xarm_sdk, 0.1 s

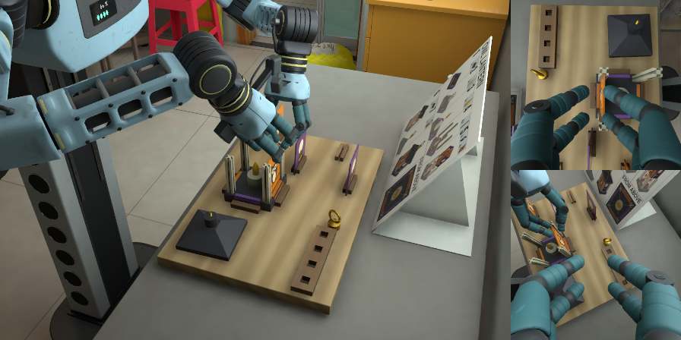R 486 -150 283, 23 50 -83, 91 -42 0, 25, tips 19 -20 131, 19 21 131, -19 23 131, -19 -23 131. L 444 12 170, 0 -42 -91, -100 0 0, 15, tips 19 16 131, 19 -15 131, -19 -16 131, -19 16 131. Base. Camera 736 -826 798, -30 72 -62, 93 36 -3
right.set_servo_cartesian([485.5, -150.0, 283.1, -179.8, -33.5, 65.0])
right.set_gripper_position(190)
right.move_thumb(18.6, -20.3, 131.2)
right.move_index(18.6, 20.9, 131.2)
right.move_middle(-18.6, 22.6, 131.2)
right.move_ring(-18.6, -22.5, 131.3)
left.set_servo_cartesian([443.7, 11.7, 170.2, -179.9, -25.0, -89.8])
left.set_gripper_position(112)
left.move_thumb(18.6, 15.7, 131.4)
left.move_index(18.6, -15.2, 131.0)
left.move_middle(-18.6, -15.6, 130.7)
left.move_ring(-18.6, 15.7, 130.6)
base.move(0.0, 0.0, 0.0)

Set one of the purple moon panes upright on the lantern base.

right.set_servo_cartesian([485.8, -150.1, 283.0, -179.8, -33.4, 65.0])
right.move_thumb(18.6, -20.4, 131.2)
right.move_index(18.6, 20.5, 131.5)
right.move_middle(-18.6, 23.1, 131.0)
right.move_ring(-18.6, -22.5, 131.4)
left.set_servo_cartesian([492.3, 43.6, 182.1, -180.9, -23.6, -89.3])
left.set_gripper_position(110)
left.move_index(18.6, -15.3, 131.0)
left.move_middle(-18.6, -15.7, 130.6)
left.move_ring(-18.6, 15.8, 130.5)
base.move(0.1, -0.1, 0.0)
